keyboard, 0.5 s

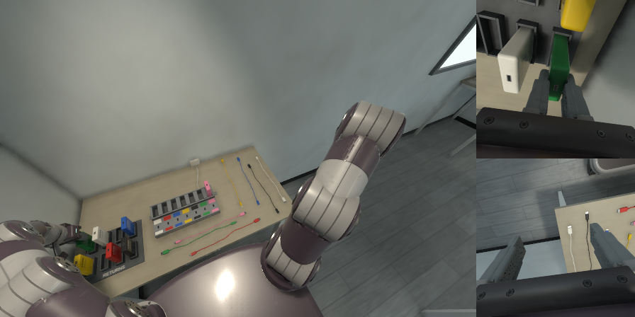R 342 646 390, 0 100 0, -92 0 -39, 94. L -688 809 243, -10 97 21, -91 0 -42, 22. Base. Camera 913, 0 75 66, 100 0 0

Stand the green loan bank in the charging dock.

L> d3 r98 w1 x22
